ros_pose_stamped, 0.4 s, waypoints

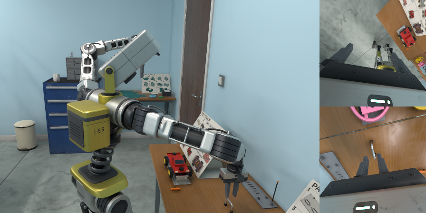R 379 -433 80, 0 0 -100, -84 54 0, 26. L 421 313 518, 0 0 -100, 0 -100 0, 110. Base. Camera -478 -829 721, 67 69 -27, 72 -69 4
right_pose: {position: {x: 0.3790, y: -0.4335, z: 0.0798}, orientation: {x: -0.478, y: 0.878, z: 0.002, w: 0.001}}
right_gripper: {position: 0.0257}
left_pose: {position: {x: 0.4208, y: 0.3127, z: 0.5177}, orientation: {x: 1.000, y: 0.000, z: 0.000, w: 0.000}}
left_gripper: {position: 0.1100}
base: {forward: 0.0000, left: 0.0000, turn_left: 0.000}

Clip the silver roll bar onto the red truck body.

right_pose: {position: {x: 0.3750, y: -0.4329, z: 0.0486}, orientation: {x: -0.489, y: 0.872, z: 0.000, w: -0.003}}
base: {forward: 0.0000, left: 0.0001, turn_left: 0.000}
